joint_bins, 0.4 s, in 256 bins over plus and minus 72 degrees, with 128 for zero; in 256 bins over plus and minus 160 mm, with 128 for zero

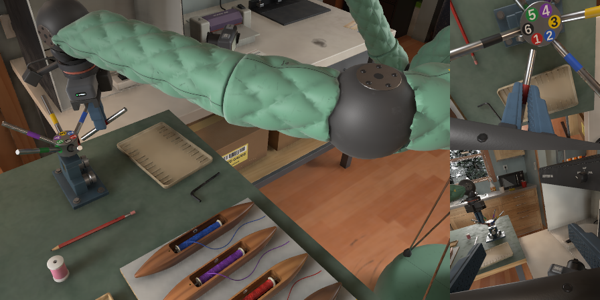R joints 5 30 30 135 -116 62 -11, 641 -461 322, 93 36 -7, 36 -93 2, 110. L joints 87 7 -81 41 -93 93 41, 1045 11 169, -6 -8 -99, 13 -99 7, 9. Torso joints 643. Camera 807 681 643, -2 -77 -64, -100 2 0

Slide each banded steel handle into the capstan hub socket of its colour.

128 128 128 128 128 128 128 255 128 126 128 124 128 128 126 0 128
